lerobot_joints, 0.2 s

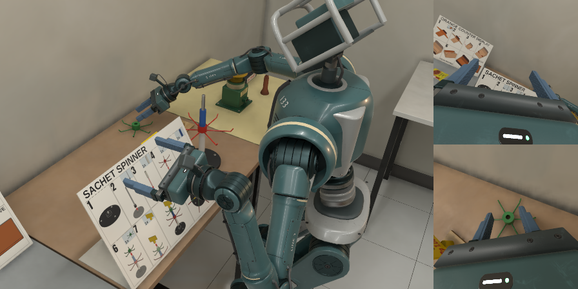R joints 75 38 -98 61 -79 16 -16, 707 -220 68, 70 40 -59, 49 -87 0, 55. L joints -8 39 70 141 -96 74 15, 337 416 405, 98 -16 -7, -13 -95 29, 110. Torso joints 371. Base. Camera -36 1087 1004, 25 -77 -58, -94 -34 5
{"right_j1.pos": 74.9, "right_j2.pos": 37.6, "right_j3.pos": -97.7, "right_j4.pos": 61.2, "right_j5.pos": -79.0, "right_j6.pos": 16.1, "right_j7.pos": -16.1, "right_grip.pos": 50, "left_j1.pos": -7.6, "left_j2.pos": 39.0, "left_j3.pos": 70.5, "left_j4.pos": 141.0, "left_j5.pos": -96.0, "left_j6.pos": 74.3, "left_j7.pos": 15.2, "left_grip.pos": 100, "t1.pos": 370.8, "forward.pos": 0.0, "left.pos": 0.0, "turn_left.pos": 0.0}

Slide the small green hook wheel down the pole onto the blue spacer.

{"right_j1.pos": 70.9, "right_j2.pos": 34.9, "right_j3.pos": -94.0, "right_j4.pos": 56.4, "right_j5.pos": -76.0, "right_j6.pos": 16.1, "right_j7.pos": -22.6, "right_grip.pos": 50, "left_j1.pos": -7.6, "left_j2.pos": 39.0, "left_j3.pos": 70.5, "left_j4.pos": 141.0, "left_j5.pos": -96.0, "left_j6.pos": 74.3, "left_j7.pos": 15.2, "left_grip.pos": 100, "t1.pos": 370.8, "forward.pos": 0.0, "left.pos": 0.2, "turn_left.pos": 0.0}
